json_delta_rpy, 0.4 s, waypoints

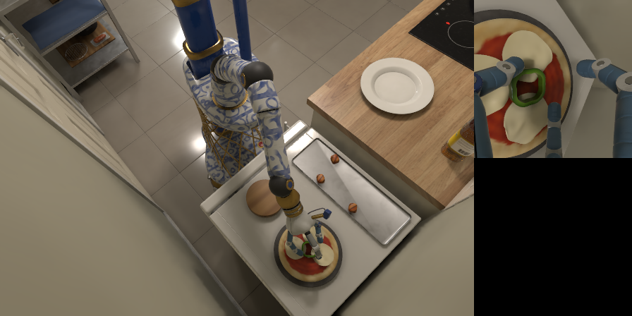R 793 -69 83, 74 2 -67, 33 -88 34, 66, tips 0 -44 147, 32 19 146, -35 22 147. Base. Camera 869 -254 1135, -42 11 -90, 47 88 -11

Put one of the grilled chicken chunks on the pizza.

{"arm": {"position": {"x": -123.3, "y": 107.6, "z": 1.9}, "rotation": {"roll": -6.5, "pitch": 1.0, "yaw": -9.0}, "grip": 0.54, "thumb": {"thumb_x": 0.0, "thumb_y": -3.6, "thumb_z": 0.0}, "index": {"index_x": 7.7, "index_y": 4.1, "index_z": 1.0}, "middle": {"middle_x": -4.2, "middle_y": 1.5, "middle_z": 0.0}}, "base": {"forward": 0.0, "left": -0.1, "turn_left": 0.0}}
